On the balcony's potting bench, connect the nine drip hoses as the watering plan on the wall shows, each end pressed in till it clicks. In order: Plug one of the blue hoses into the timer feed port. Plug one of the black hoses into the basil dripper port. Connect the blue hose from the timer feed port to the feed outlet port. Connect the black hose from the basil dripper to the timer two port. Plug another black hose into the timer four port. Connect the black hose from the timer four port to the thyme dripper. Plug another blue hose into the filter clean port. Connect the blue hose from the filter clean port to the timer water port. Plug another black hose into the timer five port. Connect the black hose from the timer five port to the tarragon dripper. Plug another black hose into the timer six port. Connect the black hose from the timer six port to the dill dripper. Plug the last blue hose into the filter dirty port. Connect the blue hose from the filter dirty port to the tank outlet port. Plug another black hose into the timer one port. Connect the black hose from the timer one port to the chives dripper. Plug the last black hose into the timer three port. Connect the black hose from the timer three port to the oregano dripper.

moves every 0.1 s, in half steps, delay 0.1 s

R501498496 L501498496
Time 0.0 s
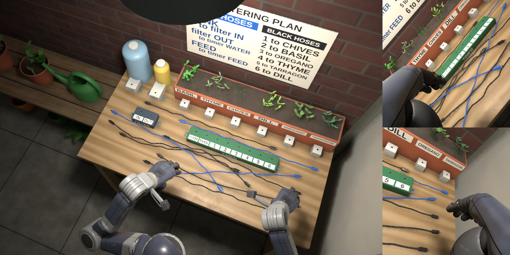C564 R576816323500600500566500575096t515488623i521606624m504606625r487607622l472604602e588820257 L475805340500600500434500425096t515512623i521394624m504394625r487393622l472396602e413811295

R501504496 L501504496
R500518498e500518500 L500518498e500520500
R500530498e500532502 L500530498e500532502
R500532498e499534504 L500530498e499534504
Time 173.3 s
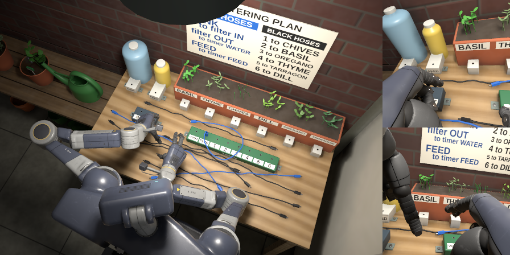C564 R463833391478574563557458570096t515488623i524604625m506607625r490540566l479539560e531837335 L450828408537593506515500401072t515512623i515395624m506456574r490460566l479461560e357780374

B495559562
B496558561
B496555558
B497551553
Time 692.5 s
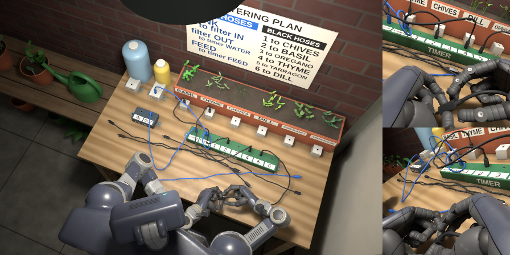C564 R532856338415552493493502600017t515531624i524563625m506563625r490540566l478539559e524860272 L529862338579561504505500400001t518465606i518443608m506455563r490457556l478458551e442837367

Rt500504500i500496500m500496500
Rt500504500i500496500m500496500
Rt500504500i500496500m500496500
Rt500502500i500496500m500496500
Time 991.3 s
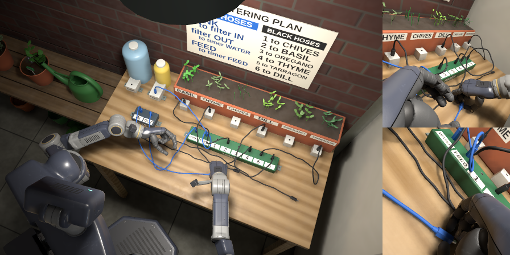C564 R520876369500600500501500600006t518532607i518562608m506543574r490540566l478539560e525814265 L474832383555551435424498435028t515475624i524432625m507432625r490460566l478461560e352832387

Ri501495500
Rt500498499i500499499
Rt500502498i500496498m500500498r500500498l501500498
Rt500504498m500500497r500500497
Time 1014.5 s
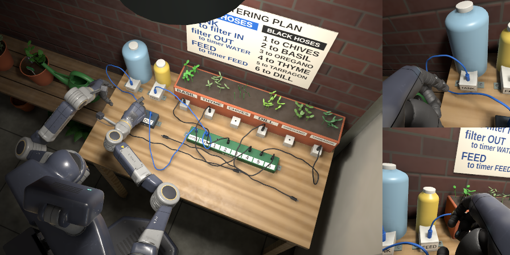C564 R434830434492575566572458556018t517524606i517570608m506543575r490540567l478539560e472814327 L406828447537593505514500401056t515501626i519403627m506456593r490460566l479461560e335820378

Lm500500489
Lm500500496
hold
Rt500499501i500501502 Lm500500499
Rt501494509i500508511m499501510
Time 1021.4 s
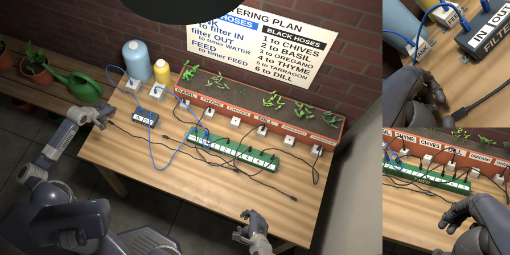C564 R544827307462591520546500589029t515525624i524569626m506569625r490540566l479539560e520832225 L398868436500600500443500418011t517471606i518435607m506456574r490460566l478461560e337831354

hold
hold
hold
hold
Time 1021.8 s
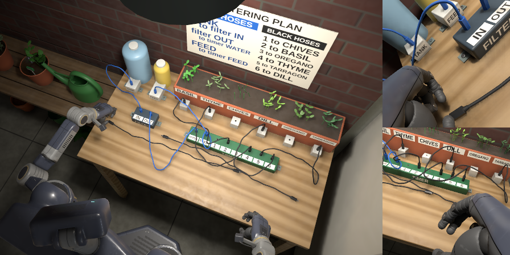C564 R545827306462591519546500589029t515525624i524569626m506569625r490540566l479539560e520832225 L398868436500600500443500418011t517471606i518435607m506456574r490460566l478461560e337831353

R498500498
hold
R498500500 L498500500500502500500
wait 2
L500498498
L498504498
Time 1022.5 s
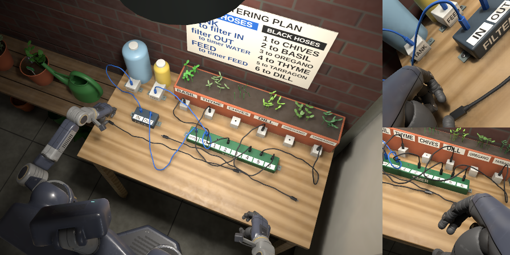C564 R545827306462591519546500589029t515525624i524569626m506569625r490540566l479539560e520832225 L398868436500600500442500418011t517471606i518435607m506456574r490460566l478461560e337831354

L496518497
L496526497
L498524498
L498522498
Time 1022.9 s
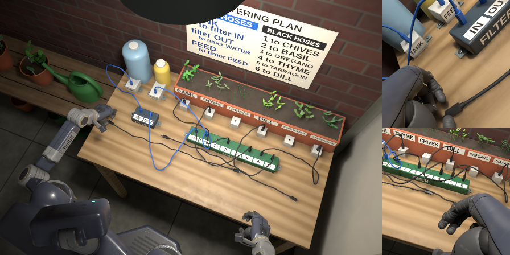C564 R545827306462591519546500589029t515525624i524569626m506569625r490540566l479539560e520832225 L397872436500600500442500418011t517471606i518435607m506456574r490460566l478461560e337832352

L498520498
L498514498
hold
hold
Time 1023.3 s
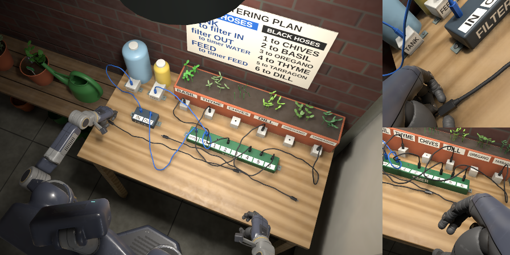C564 R545827306462591519546500589029t515525624i524569626m506569625r490540566l479539560e520832225 L397876436500600500442500418011t517471606i518435607m506456574r490460566l478461560e338834351

Lt500496501i500503501
Li500504501
Lt500496500i500504501
Li500505500
Lt500498500i500505500
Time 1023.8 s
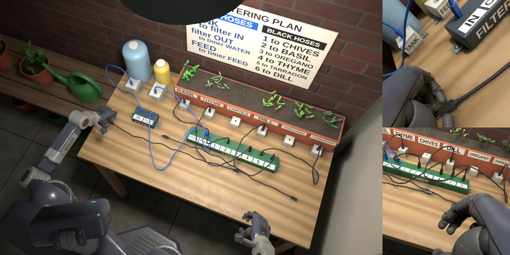C564 R545827306462591519546500589029t515525624i524569626m506569625r490540566l479539560e520832225 L397876436500600500442500418006t517468607i518438608m506456574r490460566l478461560e338834351

Lt500498500i500505500
Lt500501500i500502500
Lt500500499i500501499r500500499l501500499
Lt501498498i501503498m500500497r500500497l501500497
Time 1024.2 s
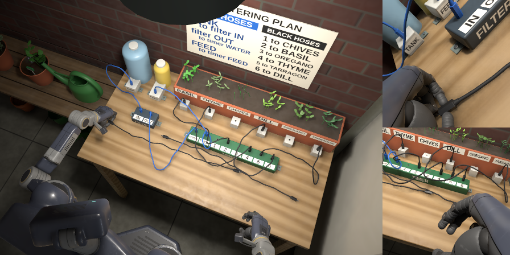C564 R545827306462591519546500589029t515525624i524569626m506569625r490540566l479539560e520832225 L397876436500600500442500418003t517467607i518442608m506456574r490460566l478461560e338834351

hold
Lt500496498m500500497r500500497l500500497
Lt500497499i500503500m500500497r500500497l500500498
Lm500500497r500500497l500500498
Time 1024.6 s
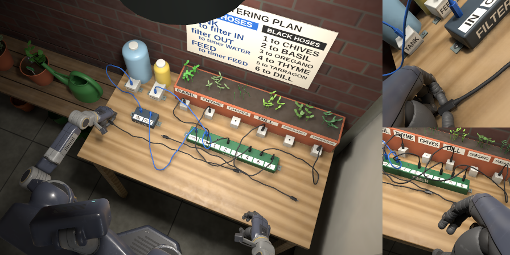C564 R545827306462591519546500589029t515525624i524569626m506569625r490540566l479539560e520832225 L397876436500600500442500418002t518466606i519442607m506456571r490460563l479461557e338834351

L500496500t500496499i500504499m500500497r500500497l501499498
L498480498502500498500t501494497i501506497m500500497r500500497l501499498
L494456497m500500497l500499498e486486502
L489432492507496495500t501493497i501507497m500500497r500499498l500500498e479482495
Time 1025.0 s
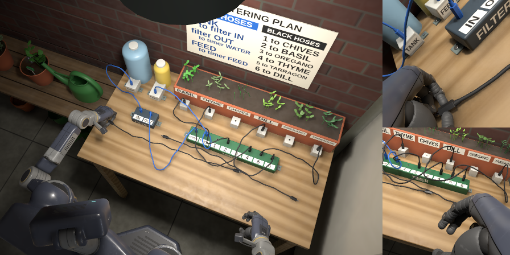C564 R545827306462591519546500589029t515525624i524569626m506569625r490540566l479539560e520832225 L397874436500600501442501418001t517466606i518443607m506456567r490460560l479460554e338834351

L486414488511492494500m500500497r500499498l500499498e478486486
L482408485513492492500m500499498e478488483
L482408487513492492500r499499499l500499499e480486487
L482410487511492492500e481486489
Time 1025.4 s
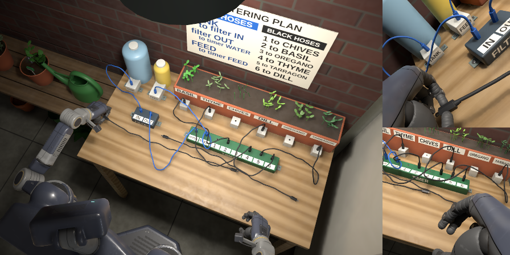C564 R545827306462591519546500589029t515525624i524569626m506569625r490540566l479539560e520832225 L395857434505600508446509416001t518465606i519443608m507456564r490459557l479459552e333831348

L482412485511492492500e481484491
L482410483513492492500m500499499r500498499e481482493
L483410481513492492500e483482493
L483410479514494490500e483482491
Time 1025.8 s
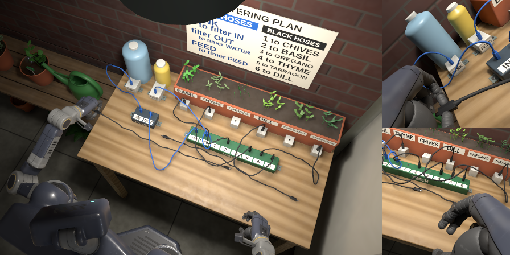C564 R545827306462591519546500589029t515525624i524569626m506569625r490540566l479539560e520832225 L391837431510598519453521414001t518465606i519443608m506455563r490458557l478458551e329827346

L483412477514494490500e483482491
L484414475514494490500e485482492
L484414473516496490500e485482492
L484414471516496490500e483480491
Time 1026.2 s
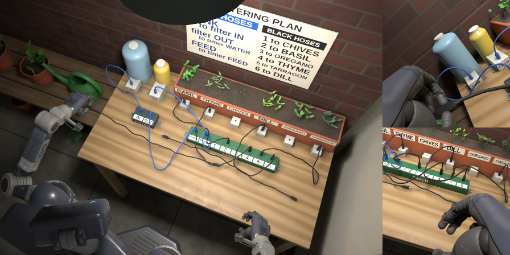C564 R545827306462591519546500589029t515525624i524569626m506569625r490540566l479539560e520832225 L387815426516594531460535416002t518465606i519443608m506454562r490457556l478458551e324822343

L482414469516496490500e485478492
L484414469516496490500e496490501
L484414469516496490500e502498510
L484414469516496490500e500490512
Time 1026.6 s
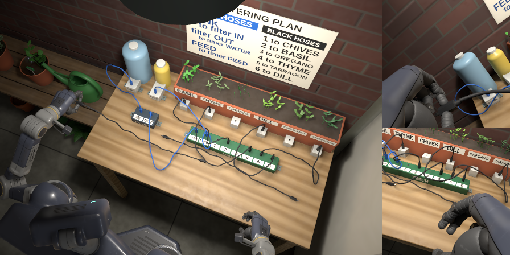C564 R545827306462591519546500589029t515525624i524569626m506569625r490540566l479539560e520832225 L384795420521588543465548420002t518465606i519443608m506454562r490457556l478458551e323820343

L482414471516496490500e503490521
L482414469516496490500e501484520
L484416469516496490500e490470511
L482416469516496490500e485462504
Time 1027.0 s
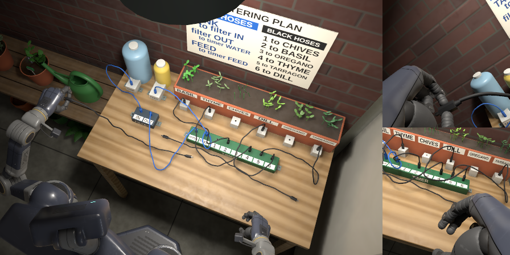C564 R545827306462591519546500589029t515525624i524569626m506569625r490540566l479539560e520832225 L381778415525581553471559424002t517465606i519443608m506454562r490457556l478458551e323817346

L482416469516496490500e493468517
L486428476514496490500e504478527
L491446482509496493500e501482520
L496470489505498497500
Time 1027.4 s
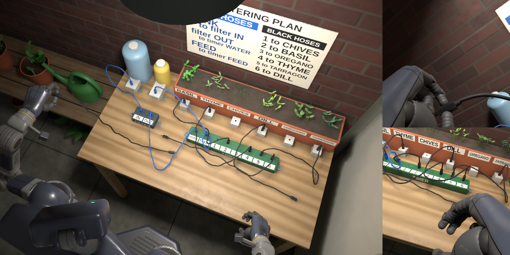C564 R545827306462591519546500589029t515525624i524569626m506569625r490540566l479539560e520832225 L378760409529572563478569431002t517465606i519443608m506454562r490457556l478458551e321810350

hold
hold
hold
hold
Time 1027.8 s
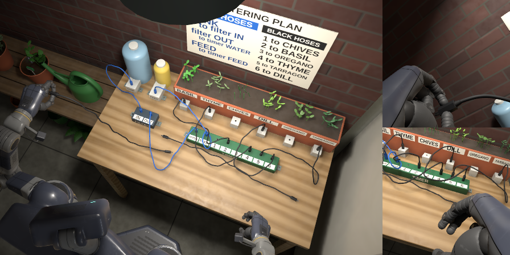C564 R545827306462591519546500589029t515525624i524569626m506569625r490540566l479539560e520832225 L378757408529571565479571432002t517465606i519443608m506454562r490457556l478458551e321808351

hold
L496500497
hold
hold
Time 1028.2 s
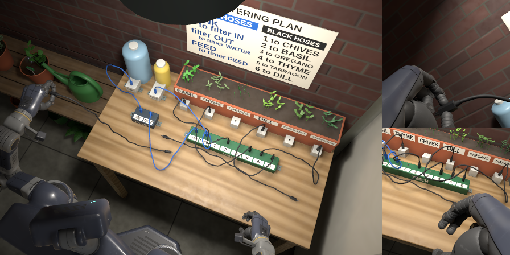C564 R545827306462591519546500589029t515525624i524569626m506569625r490540566l479539560e520832225 L378757408529571565479571432002t517465606i519443608m506454562r490457556l478458551e321808351

hold
L496474501507500497500
L491448505513500496500
L489438506515500496500
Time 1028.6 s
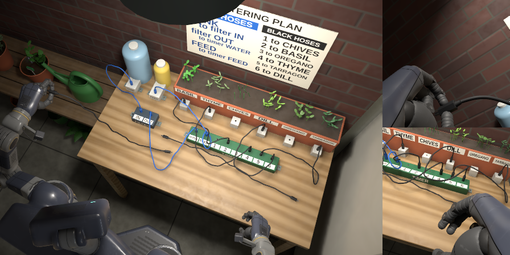C564 R545827306462591519546500589029t515525624i524569626m506569625r490540566l479539560e520832225 L377753409530568567480573435002t517465606i519443608m506454562r490457556l478458551e321808351

L491438507515500496500
L493434507515500494500e498468512
L493434507513500494500
L495434505513500496500
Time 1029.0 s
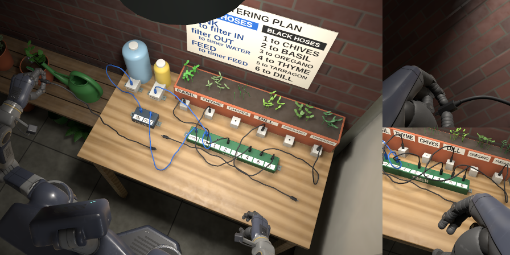C564 R545827306462591519546500589029t515525624i524569626m506569625r490540566l479539560e520832225 L375739411532559574483580443002t517465606i519443608m506454562r490457556l478458551e321801354

L499436506515500496500
L503436505515500494500
L505434505513500494500
L508434503513500496500e506460513
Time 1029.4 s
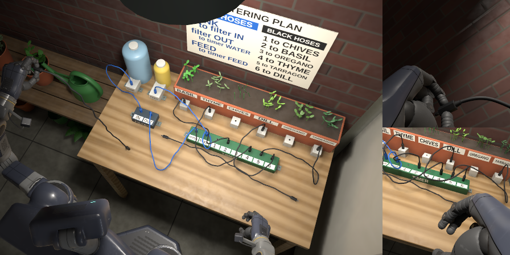C564 R545827306462591519546500589029t515525624i524569626m506569625r490540566l479539560e520832225 L376724413534551579485586451002t517465606i519443608m506454562r490457556l478458551e322793358

L510436503513500496500e504460511
L512436502513500496500
L514438502513500496500t502494498i502507496
L514442502511500496500
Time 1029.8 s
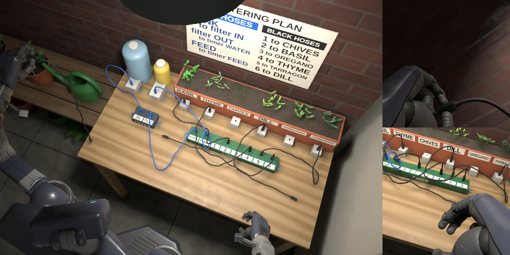C564 R545827306462591519546500589029t515525624i524569626m506569625r490540566l479539560e520832225 L379708415536541584488591460002t517465606i519444608m506454562r490457556l478458551e325782363

L512452502509498497500
L506472499
L501490496502500498500
hold
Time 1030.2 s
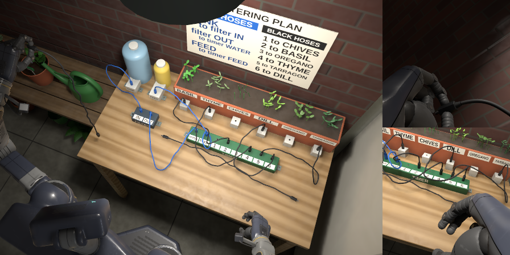C564 R545827306462591519546500589029t515525624i524569626m506569625r490540566l479539560e520832225 L381701416535538585489592464002t517466606i520444608m506454562r490457556l478458551e327777364

hold
hold
hold
hold
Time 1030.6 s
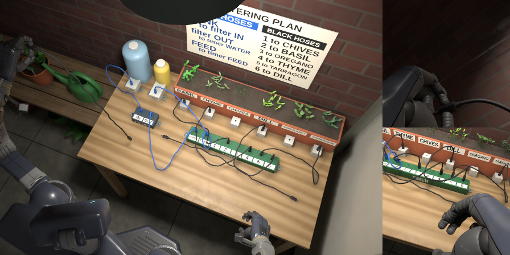C564 R545827306462591519546500589029t515525624i524569626m506569625r490540566l479539560e520832225 L381701416536537586489593464002t517466606i520444608m506454562r490457556l478458551e327777364

hold
hold
hold
hold
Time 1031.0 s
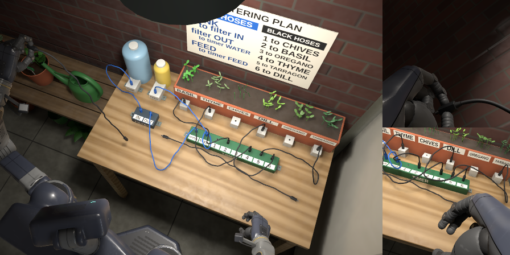C564 R545827306462591519546500589029t515525624i524569626m506569625r490540566l479539560e520832225 L381701416536537586489593464002t517466606i520444608m506454562r490457556l478458551e327777364

hold
hold
L498498498
hold
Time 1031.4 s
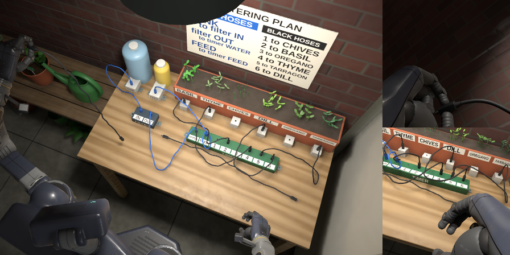C564 R545827306462591519546500589029t515525624i524569626m506569625r490540566l479539560e520832225 L381701416536537586489593464002t517466606i520444608m506454562r490457556l478458551e327777364

hold
hold
hold
hold
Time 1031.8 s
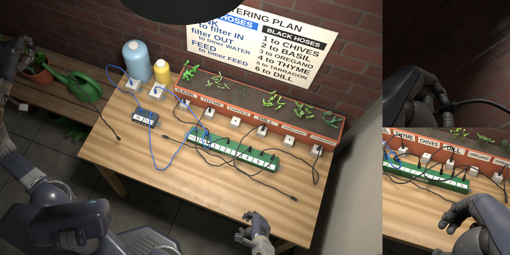C564 R545827306462591519546500589029t515525624i524569626m506569625r490540566l479539560e520832225 L381701416536537586489593464002t517466606i520444608m506454562r490457556l478458551e327777364

Lt503493498
hold
hold
hold
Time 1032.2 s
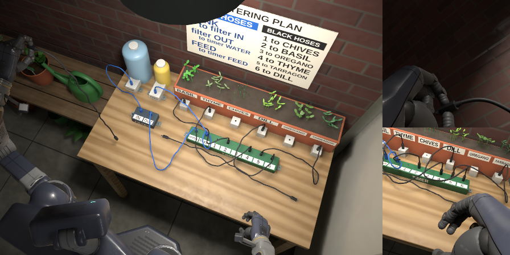C564 R545827306462591519546500589029t515525624i524569626m506569625r490540566l479539560e520832225 L381701416536537586489593464002t518466607i520444608m506454562r490457556l478458551e327777364

hold
hold
hold
hold
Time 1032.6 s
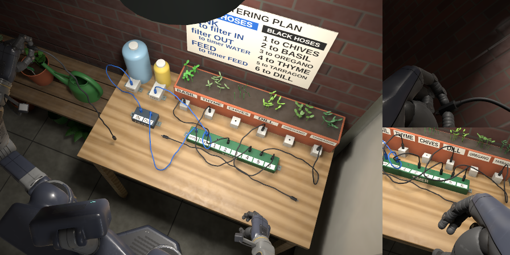C564 R545827306462591519546500589029t515525624i524569626m506569625r490540566l479539560e520832225 L381701416536537586489593464002t518466607i520444608m506454562r490457556l478458551e327777364

hold
hold
hold
hold
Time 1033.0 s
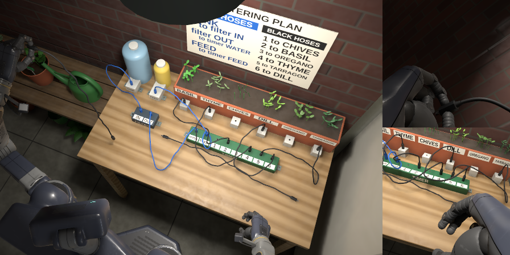C564 R545827306462591519546500589029t515525624i524569626m506569625r490540566l479539560e520832225 L381701416536537586489593464002t518466607i520444608m506454562r490457556l478458551e327777364

hold
hold
hold
hold
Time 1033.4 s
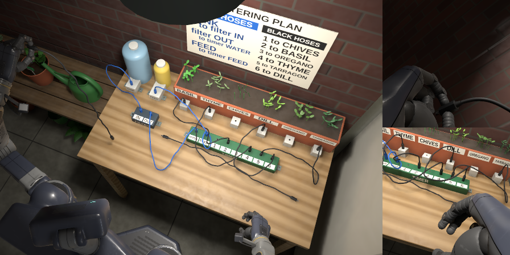C564 R545827306462591519546500589029t515525624i524569626m506569625r490540566l479539560e520832225 L381701416536537586489593464002t518466607i520444608m506454562r490457556l478458551e327777364

hold
hold
hold
hold
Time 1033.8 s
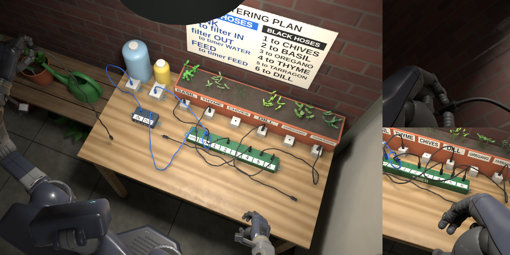C564 R545827306462591519546500589029t515525624i524569626m506569625r490540566l479539560e520832225 L381701416536537586489593464002t518466607i520444608m506454562r490457556l478458551e327777364

hold
hold
hold
hold
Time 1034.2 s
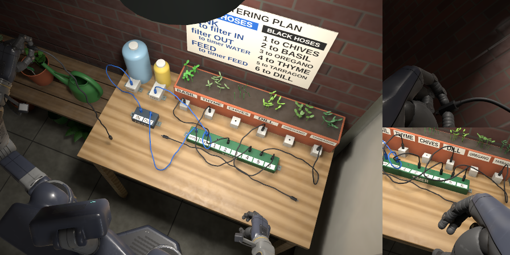C564 R545827306462591519546500589029t515525624i524569626m506569625r490540566l479539560e520832225 L381701416536537586489593464002t518466607i520444608m506454562r490457556l478458551e327777364

Lt503493496i500506496
hold
hold
hold
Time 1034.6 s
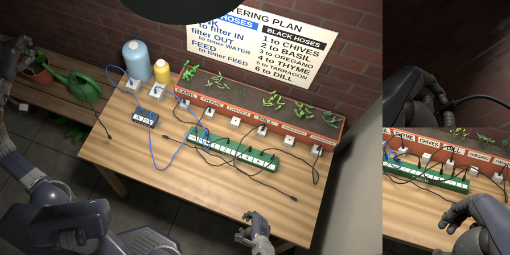C564 R545827306462591519546500589029t515525624i524569626m506569625r490540566l479539560e520832225 L381701416536537586489593464002t519466606i519444607m506454562r490457556l478458551e327777364

hold
hold
hold
hold
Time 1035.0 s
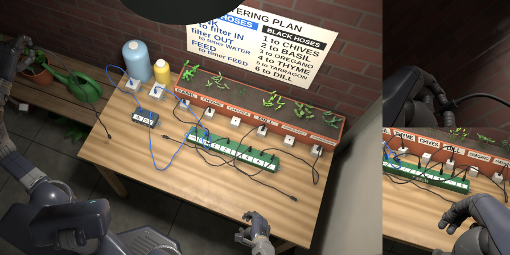C564 R545827306462591519546500589029t515525624i524569626m506569625r490540566l479539560e520832225 L381701416536537586489593464002t519466606i519444607m506454562r490457556l478458551e327777364

hold
hold
hold
hold
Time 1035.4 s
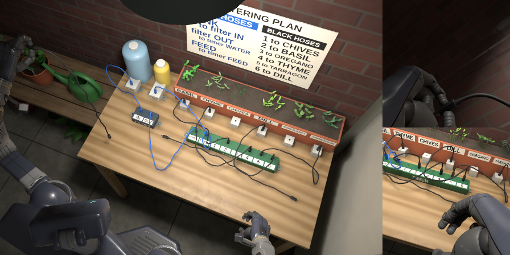C564 R545827306462591519546500589029t515525624i524569626m506569625r490540566l479539560e520832225 L381701416536537586489593464002t519466606i519444607m506454562r490457556l478458551e327777364

Le522506526
Le547514552
Le563516562
Le570510559
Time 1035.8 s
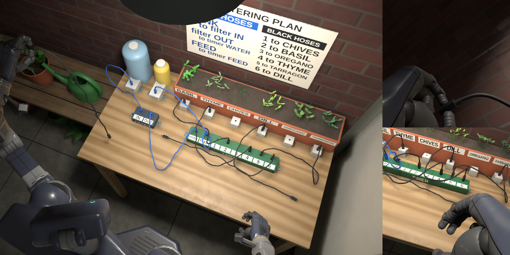C564 R545827306463591519546500589029t515525624i524569626m506569625r490540566l479539560e520832225 L381701416536537586489593464002t519466606i519444607m506454562r490457556l478458551e335780373

Le575504554
Le574498546
Le575496540
Le581492537
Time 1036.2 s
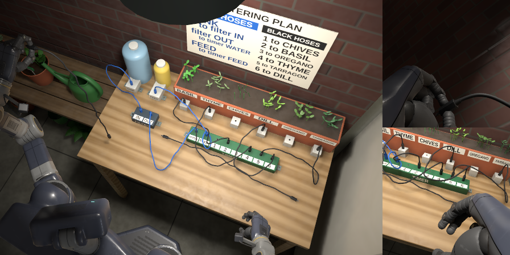C564 R545827306462591519546500589029t515525624i524569626m506569625r490540566l479539560e520832225 L381701416536537586489593464002t519466606i519444607m506454562r490457556l478458551e348780382

Le584488531
L515500492500502500500t501493497i501506497
L543502484498506500500
L564500475498508500500
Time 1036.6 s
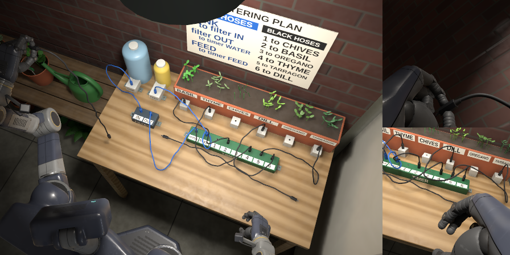C564 R545827307462591519546500589029t515525624i524569626m506569625r490540566l479539560e520832225 L384701415537537585489593464002t519466606i519444607m506454562r490457556l478458551e363778388

L581500470498510498500
L588502467496512497500
L588502467496512497500
L588502469498512498500
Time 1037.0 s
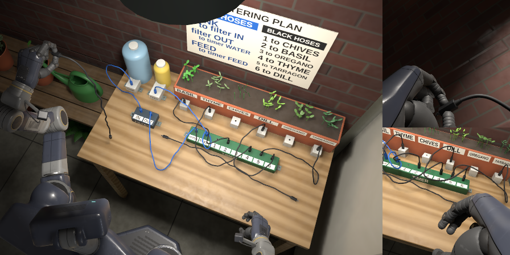C564 R545827306462591519546500589029t515525624i524569626m506569625r490540566l479539560e520832225 L402702409545539581487592463002t519466606i519444607m506454562r490457556l478458551e371776390

L586500469498512498500
L586500469498512498500
L586502469496512497500
L586502469496512497500
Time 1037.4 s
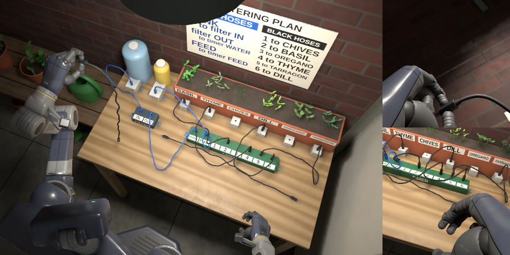C564 R545827306462591519546500589029t515525624i524569626m506569625r490540566l479539560e520832225 L423702403552539576485592463002t519466606i519444607m506454562r490457556l478458551e381774391

L586502469498514498500
L585502471498514498500
L585502471496512497500
L586502469496512497500
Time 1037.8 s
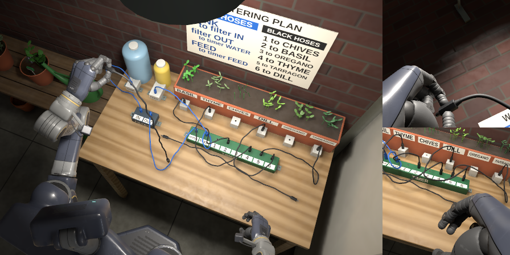C564 R545827306462591519546500589029t515525624i524569626m506569625r490540566l479539560e520832225 L443703396560540570483591462002t519466606i519444607m506454562r490457556l478458551e393772390

L586502469498512498500
L585502471498512498500
L585504471496512497500
L583504470496512497500t500493497
